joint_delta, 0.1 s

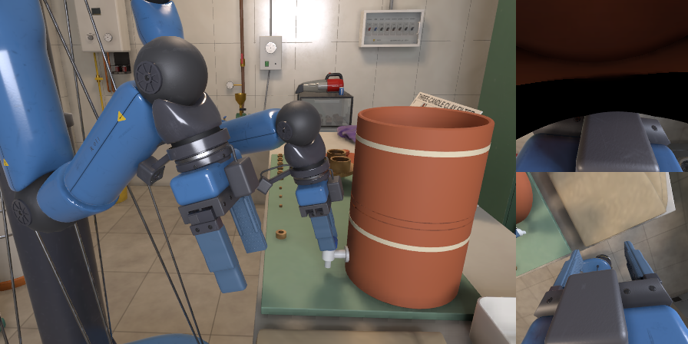R joints 15 -2 136 2 -114 -9, 427 -301 988, 34 -6 -94, -9 -100 3, 75. L joints -36 21 87 -11 -96 29, 527 -57 889, 27 4 -96, -8 -100 -6, 29. Torso joints 704. Base. Camera 515 -649 1223, -19 92 -33, 98 19 -1

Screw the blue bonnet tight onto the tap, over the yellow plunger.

R501499500501501499500 L497501500495499261496 B500500500
